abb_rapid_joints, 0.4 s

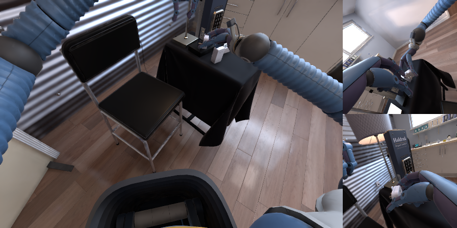R joints 47 65 -34 130 27 -56 119, 727 -286 928, 58 65 -49, 78 -62 10, 49, tips 15 11 145, 24 75 143, 6 75 143, -9 36 58. L joints 93 13 -60 82 106 -75 -32, 741 -176 1034, -4 -21 -98, 17 96 -21, 42, tips 15 -13 144, 24 -70 142, 6 -69 142, -9 -31 71. Torso joints 221. Camera 145 -19 1249, 57 -13 -81, -18 -98 3
T_ROB_R: MoveAbsJ [46.7,65.3,-33.9,130.0,26.5,-56.1,119.3], vmax, fine, tool0;
T_ROB_R: g_MoveTo 49.3;
T_ROB_R: Set_thumb [14.6,10.9,145.3];
T_ROB_R: Set_index [23.5,75.1,142.6];
T_ROB_R: Set_middle [5.8,75.4,142.6];
T_ROB_R: Set_ring [-8.7,36.0,57.5];
T_ROB_L: MoveAbsJ [93.0,13.4,-60.0,82.3,105.7,-75.2,-32.4], vmax, fine, tool0;
T_ROB_L: g_MoveTo 41.6;
T_ROB_L: Set_thumb [15.4,-13.1,144.2];
T_ROB_L: Set_index [23.7,-70.0,141.9];
T_ROB_L: Set_middle [5.9,-69.4,142.0];
T_ROB_L: Set_ring [-8.5,-31.4,70.5];
Set_torso [221.2];

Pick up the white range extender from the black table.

T_ROB_R: MoveAbsJ [55.0,58.9,-39.2,127.0,37.4,-50.9,107.1], vmax, fine, tool0;
T_ROB_R: g_MoveTo 34.3;
T_ROB_R: Set_thumb [15.4,32.8,145.7];
T_ROB_R: Set_index [22.4,58.9,138.4];
T_ROB_R: Set_middle [6.3,59.2,137.3];
T_ROB_R: Set_ring [-8.7,36.0,57.4];
T_ROB_L: MoveAbsJ [93.1,13.4,-60.0,82.3,105.7,-75.2,-32.3], vmax, fine, tool0;
T_ROB_L: Set_thumb [15.3,-12.6,144.0];
T_ROB_L: Set_index [23.8,-69.3,142.2];
T_ROB_L: Set_middle [5.8,-69.6,142.0];
T_ROB_L: Set_ring [-8.5,-31.6,71.1];
